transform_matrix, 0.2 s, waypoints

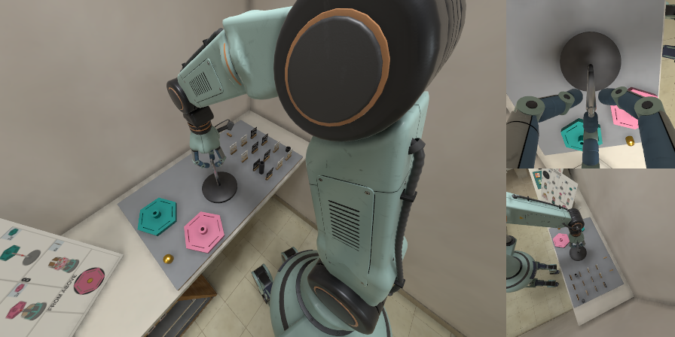R 428 133 1039, 0 0 -100, -93 36 1, 22, tips 0 -19 147, 17 9 146, -16 9 146. Base. Camera 39 176 1498, 52 -27 -81, -46 -89 0
matrix: -0.357 -0.934 -0.005 0.428 -0.934 0.357 0.002 0.133 0.000 0.005 -1.000 1.039; gripper: 0.022; thumb: 0.000 -0.019 0.147; index: 0.017 0.009 0.146; middle: -0.016 0.009 0.146
base: 0.000 0.000 0.000

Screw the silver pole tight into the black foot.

matrix: -0.316 -0.949 0.003 0.428 -0.949 0.316 -0.002 0.132 0.001 -0.004 -1.000 1.039; thumb: 0.000 -0.019 0.146; middle: -0.017 0.009 0.146
